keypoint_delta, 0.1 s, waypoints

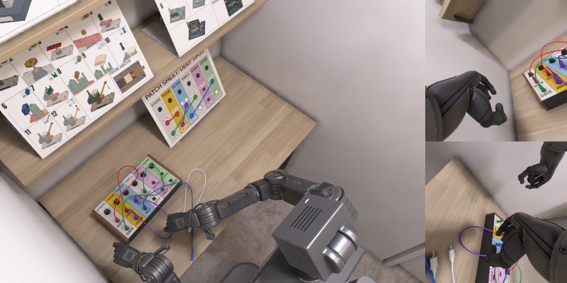R -69 1244 375, -17 90 39, -92 -1 -38, 13, tips 15 21 90, 14 57 92, 6 36 63, -9 34 55, -18 33 50. L -229 1181 256, -30 94 15, 84 34 -41, 12, tips 14 -22 90, 14 -57 92, 5 -37 62, -8 -34 55, -18 -33 50. Base. Camera 2187, 5 86 51, 100 -6 0

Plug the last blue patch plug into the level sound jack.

R524500511538520434526520442t500500500i500501500m500500500r500500498l501500499 L500500500503501498496498503t498500500i500500500m500500500r500500500l500500500 B500500500
